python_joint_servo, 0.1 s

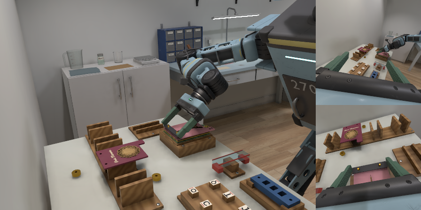R joints 101 51 -87 133 -160 82 85, 534 -193 76, 80 1 -61, 1 -100 0, 99. L joints 8 72 39 127 -41 45 -60, 433 292 285, 47 -87 -13, -88 -45 -17, 110. Torso joints 343. Base. Camera 890 516 451, -37 -86 -35, -91 42 -6
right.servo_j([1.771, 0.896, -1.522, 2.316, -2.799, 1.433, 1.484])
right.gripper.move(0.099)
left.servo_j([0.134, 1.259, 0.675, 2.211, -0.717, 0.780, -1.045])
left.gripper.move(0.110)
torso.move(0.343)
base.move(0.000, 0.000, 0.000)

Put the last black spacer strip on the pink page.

right.servo_j([1.771, 0.893, -1.521, 2.315, -2.801, 1.435, 1.484])
right.gripper.move(0.089)
left.servo_j([0.135, 1.259, 0.675, 2.210, -0.716, 0.780, -1.046])
